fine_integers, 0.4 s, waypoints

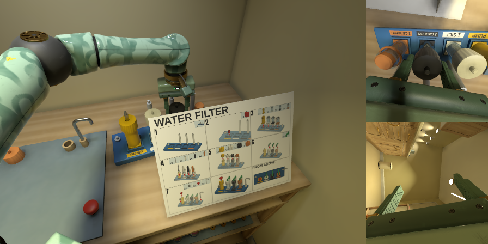R -191 -204 744, -79 54 29, 0 -47 88, 110. L 563 201 1014, 0 0 -100, -46 89 0, 55. Base. Camera 126 26 1426, 67 23 -71, 33 -94 0
-19071,-20350,74426,10410,-12704,-21270,11000,56289,20073,101414,7444,-30479,-3,5523,0,0,0

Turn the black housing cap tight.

-19068,-20336,74432,10408,-12705,-21269,11000,56285,20163,101172,-6485,-30711,-18,5265,2,-4,0
